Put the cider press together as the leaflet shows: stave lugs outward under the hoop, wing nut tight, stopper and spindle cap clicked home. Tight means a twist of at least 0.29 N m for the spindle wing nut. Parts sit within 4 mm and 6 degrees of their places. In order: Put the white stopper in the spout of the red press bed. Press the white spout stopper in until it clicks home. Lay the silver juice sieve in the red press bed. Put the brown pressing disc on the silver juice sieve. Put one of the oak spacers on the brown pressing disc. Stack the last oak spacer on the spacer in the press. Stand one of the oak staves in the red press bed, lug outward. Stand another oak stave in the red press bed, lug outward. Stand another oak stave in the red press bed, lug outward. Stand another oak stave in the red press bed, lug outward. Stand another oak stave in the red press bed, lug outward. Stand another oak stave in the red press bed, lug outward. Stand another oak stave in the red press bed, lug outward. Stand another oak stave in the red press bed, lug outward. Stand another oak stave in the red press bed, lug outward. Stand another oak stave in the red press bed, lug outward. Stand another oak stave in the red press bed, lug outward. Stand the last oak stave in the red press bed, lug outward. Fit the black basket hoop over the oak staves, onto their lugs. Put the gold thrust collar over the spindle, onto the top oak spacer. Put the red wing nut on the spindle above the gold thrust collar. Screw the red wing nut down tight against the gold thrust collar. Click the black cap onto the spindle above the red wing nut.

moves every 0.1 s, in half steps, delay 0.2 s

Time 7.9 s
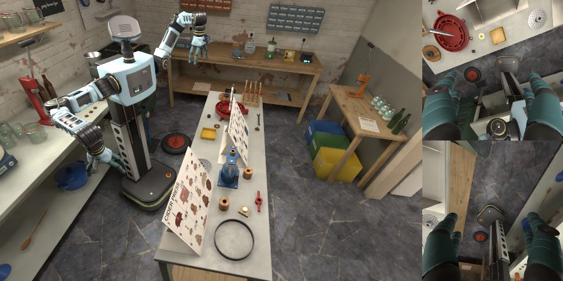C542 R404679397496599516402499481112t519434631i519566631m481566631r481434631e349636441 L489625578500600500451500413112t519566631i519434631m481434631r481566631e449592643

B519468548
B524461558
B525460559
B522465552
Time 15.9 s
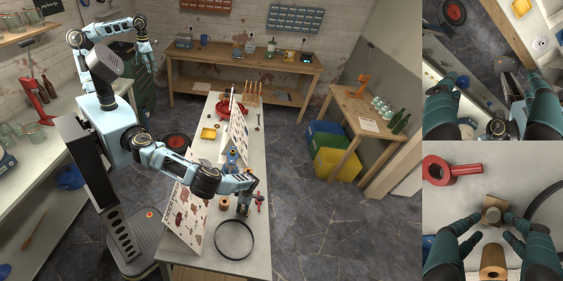C542 R556749400500600500477500403036t519474631i519526631m481526631r481474631e505650362 L419624538500600500567500425112t519566631i519434631m481434631r481566631e347592522

hold
hold
Rt500506500i500494500m500494500r500506500
Rt500512500i500488500m500488500r500512500
Rt500512500i500488500m500488500r500512500
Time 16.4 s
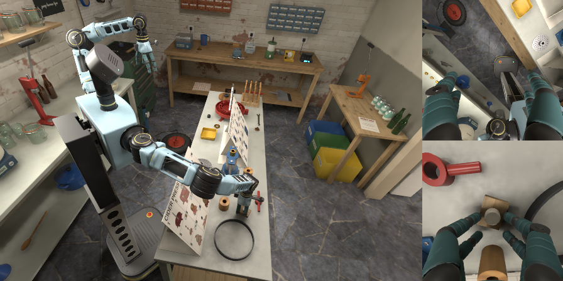C542 R556750400500600500477500403036t519474631i519526631m481526631r481474631e505651363 L418624538500600500567500425112t519566631i519434631m481434631r481566631e347592522

Rt500505498i500492498m500493498r500507498
R498496500i500494497
R498478500t500510496i500485495m500491496r500509496
R498452500t500512497m500490497r500510497
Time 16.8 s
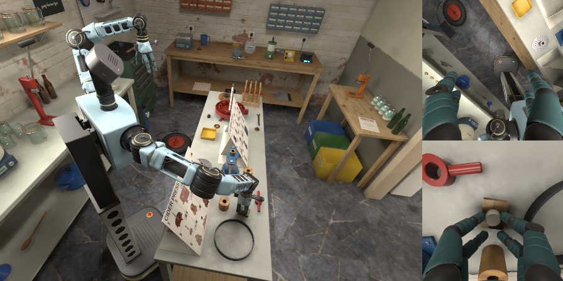C542 R556750400500600500477500403022t519481631i519519632m481514630r481486630e505651363 L418624538500600500567500425112t519566631i519434631m481434631r481566631e347592522

R496416499t500512497i500485495m500490497r500510497
R498386501500504500500t500512497i500482494m500493498r500507498
R500370516500518500500i500480493m500494498r500506498
R504370536500536500500t500512496i500479492m500493497r500507497
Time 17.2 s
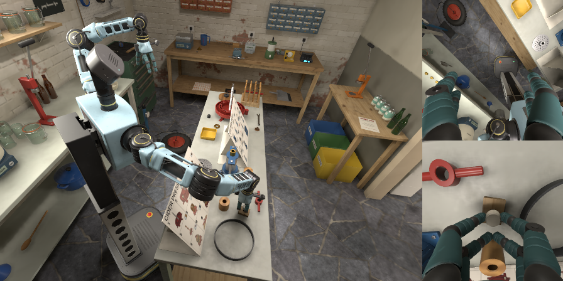C542 R556740400500600500477500403020t519483631i519519632m481507628r481493628e502648357 L419624538500600500567500425112t519566631i519434631m481434631r481566631e347592522

R510380566500564502500t500513495i500478491m500492496r500508496
R516392593500590502500t500514495i500477491m500491496r500509496
R518406610500608502500t500515494i500475490m500490495r500510495
R517418615498614501500t500516494i500474489m500489494r500511494e543464585
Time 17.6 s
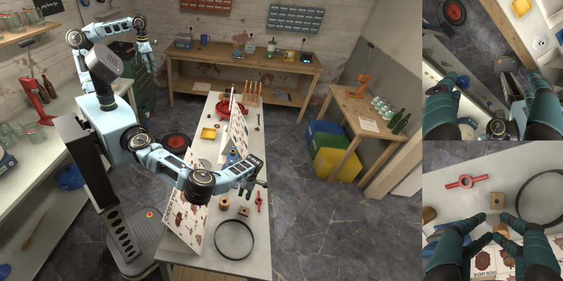C542 R557721405501600501458501409020t519483631i519519632m481506628r481494628e501646356 L418624538500600500567500425112t519566631i519434631m481434631r481566631e347591522

R516430611498612500500t500517493i500473488m500488493r500512493
R516438603500604500500i500472487m500487493r500513493
R511452583500584500500t500518492i500471486m500486492r500514492
R508466562500562500500t500519492i500470486m500485492r500515492
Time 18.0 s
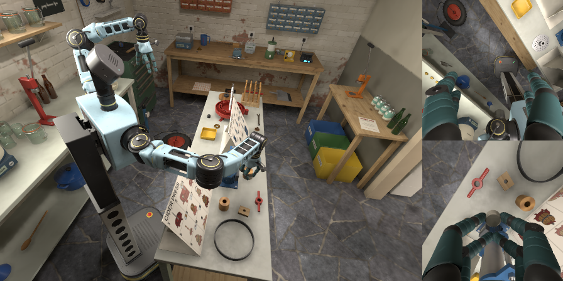C542 R561706425500600499411500455020t519483631i519519632m481506627r481494627e508641369 L419625538500600500567500425112t519566631i519434631m481434631r481566631e347592522

R502482533500536498500i500469485m500484491r500516491
Rt500520491i500468483m500483490r500517490
Ri500466482m500482489r500518489
R499498498t500517493i500471487m500487493r500513493
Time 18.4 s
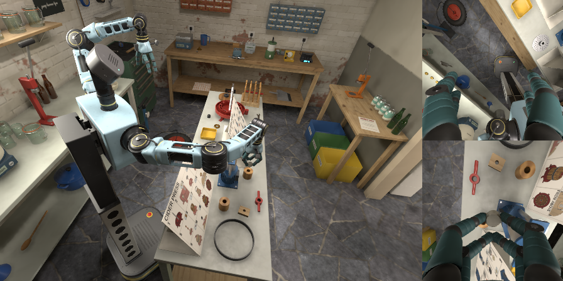C542 R563699437499600499400499496019t519484631i519519632m481505627r481495627e512638380 L418624538500600500567500425112t519566631i519434631m481434631r481566631e347592522

Rt500513495i500477490m500492496r500508496
hold
B502502500
B507506500
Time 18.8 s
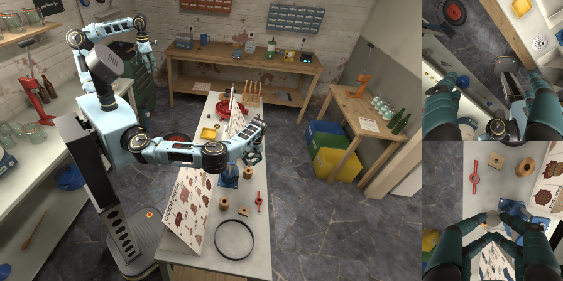C542 R563699437500600500400500498019t519483631i519519632m481506627r481494627e512638380 L418624538500600500567500425112t519566631i519434631m481434631r481566631e347592522

B512510500
B516514500
B521518501
B526522501
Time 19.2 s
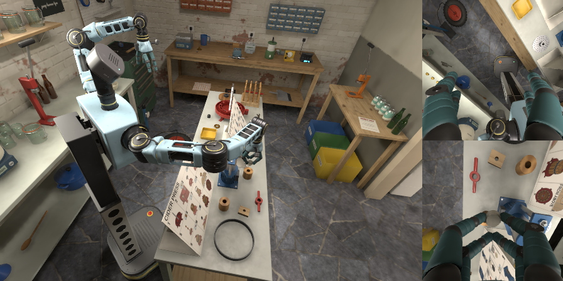C542 R563699441500600500400500498020t519483631i519519632m481506628r481494628e513638387 L419624542500600500567500425112t519566631i519434631m481434631r481566631e348592528

B530526501
B534529500
B538532500
B541535501
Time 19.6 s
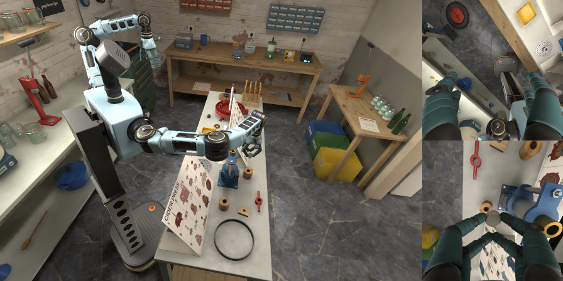C542 R565699455500600500400500498020t519483631i519519632m481506628r481494628e514638398 L421624555500600500567500426112t519566631i519434631m481434631r481566631e349592539

B544538501
B547541501
B550543501
B552545501
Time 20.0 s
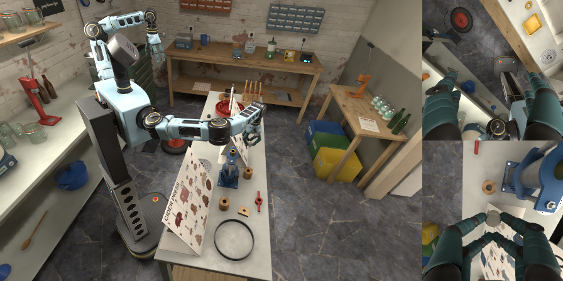C542 R568699478500600500400500498020t519483631i519519632m481506628r481494628e517638421 L424624578500600500567500426112t519566631i519434631m481434631r481566631e352592561

B553546501
B555547501
B556548501
B556548501
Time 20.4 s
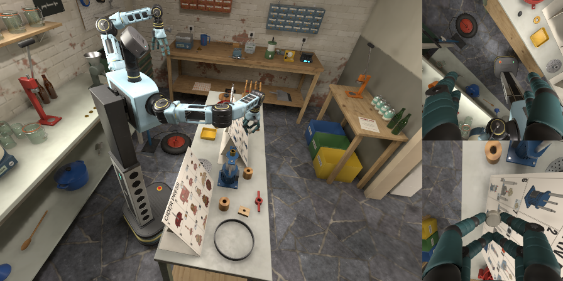C542 R572699511500600500400500497020t519483631i519519632m481506628r481494628e522638458 L427624611500600500567500426112t519566631i519434631m481434631r481566631e356592598

B556548501
B556548501
B555548501
B554547501
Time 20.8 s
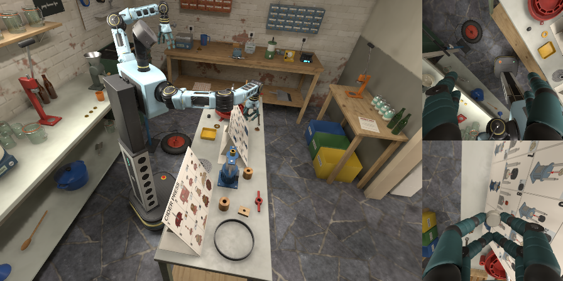C542 R576699543500600500400500497020t519483631i519519632m481506628r481494628e526638490 L431624643500600500567500426112t519566631i519434631m481434631r481566631e360592629

B553545501
B551543501
B548541501
B545539501
